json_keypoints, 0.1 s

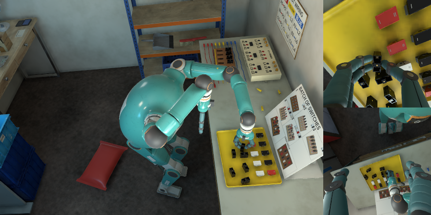R 320 -190 1153, 0 0 -100, 0 100 0, 126, tips 0 -75 146, 12 74 147, -12 74 147. L 521 -103 856, -1 -1 -100, 99 -16 0, 18, tips 0 18 145, 12 -18 146, -12 -17 146. Base. Camera 484 -1022 2188, -28 62 -74, 95 28 -12
{"right": {"points": [319.5, -190.2, 1273.2, 319.5, -263.1, 1153.1, 319.5, -117.0, 1153.2], "thumb": [0.0, -74.9, 145.6], "index": [11.5, 73.6, 146.7], "middle": [-11.5, 73.6, 146.7]}, "left": {"points": [521.5, -102.4, 975.6, 539.5, -106.5, 855.5, 502.1, -100.4, 855.7], "thumb": [0.0, 17.7, 145.3], "index": [11.5, -17.6, 146.3], "middle": [-11.5, -17.2, 146.3]}, "base": [0.0, 0.0, 0.000]}

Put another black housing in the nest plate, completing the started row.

{"left": {"points": [521.5, -102.4, 983.6, 530.7, -105.1, 863.6, 510.9, -101.9, 863.7], "thumb": [0.0, 4.7, 140.3], "index": [11.5, -7.6, 143.3], "middle": [-11.5, -7.2, 143.3]}, "base": [-0.3, 0.1, 0.000]}
